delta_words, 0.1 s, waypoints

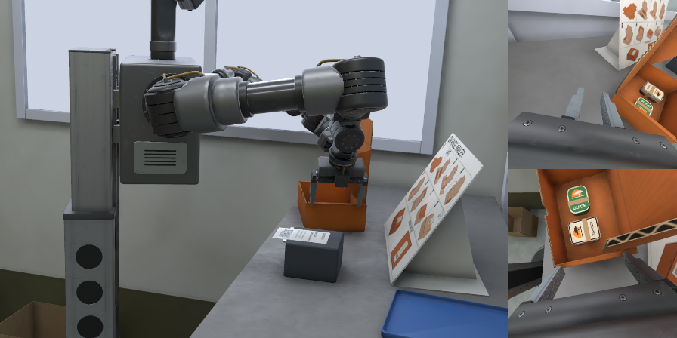R 226 414 1538, -1 91 42, 100 0 1, 107. L 324 376 1874, 53 49 -69, -80 1 -61, 31. Base. Camera 500, 1 22 98, 100 -4 0

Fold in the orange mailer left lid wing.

R left 1 down 14 tipaway 0 L right 5 near 3 tipnear 3 ccw 3 tipright 1 B500500500
